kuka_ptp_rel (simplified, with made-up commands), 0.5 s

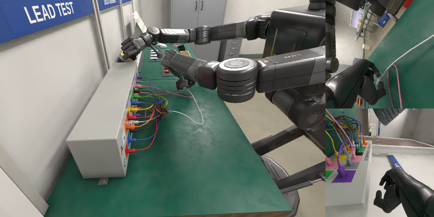R joints 79 37 -65 64 137 -35 -120, 731 -151 184, 83 31 -47, -13 92 38, 6, tips 17 32 106, 18 62 108, 6 43 74, -10 40 66, -21 39 59. L joints 86 3 -91 68 124 -67 -115, 441 -151 25, 16 -42 -89, 94 35 0, 5, tips 18 -33 106, 19 -60 108, 6 -45 63, -10 -42 56, -22 -42 51. Torso joints 222. Base. Camera 572 622 431, -2 -83 -56, -100 4 -2

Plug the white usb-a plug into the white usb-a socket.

R: PTP_REL {A1 0.26, A2 0.11, A3 -0.12, A4 0.22, A5 -0.08, A6 0.09, A7 0.28}
R: GRIP(6.1)
L: PTP_REL {A1 1.40, A2 3.16, A3 -1.91, A4 5.53, A5 -0.51, A6 7.35, A7 6.10}
L: GRIP(0.0)
SET_torso({t1 -1.3})
